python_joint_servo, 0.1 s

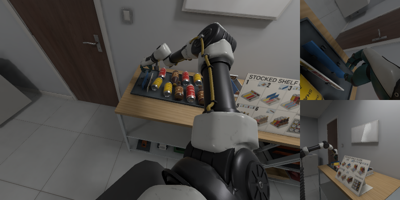R joints -48 132 69 25 23 64, 631 -500 101, 26 -32 -91, 78 63 0, 17, tips 15 31 124, 24 63 125, 6 63 125, -10 40 66, -22 39 59. Torso joints 278. Base. Head -40 43. Camera 100 -58 516, 50 -47 -73, -64 -77 6
arm.servo_j([-0.842, 2.298, 1.211, 0.428, 0.407, 1.117])
arm.gripper.move(0.017)
arm.move_thumb(0.015, 0.031, 0.124)
arm.move_index(0.024, 0.063, 0.125)
arm.move_middle(0.006, 0.063, 0.125)
arm.move_ring(-0.010, 0.040, 0.066)
arm.move_little(-0.022, 0.039, 0.059)
torso.move(0.278)
base.move(0.000, 0.000, 0.000)
head.move(-0.698, 0.749)

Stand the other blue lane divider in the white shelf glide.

arm.servo_j([-0.844, 2.310, 1.221, 0.455, 0.380, 1.110])
arm.move_little(-0.021, 0.039, 0.059)
head.move(-0.696, 0.749)
